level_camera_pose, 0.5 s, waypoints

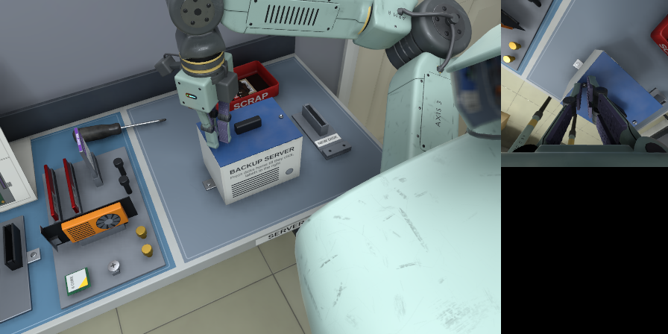R -82 479 475, 0 100 0, 44 0 90, 8. Camera 611, -3 77 64, 100 4 0
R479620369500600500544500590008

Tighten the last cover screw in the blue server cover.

R478620368500600500599500490000
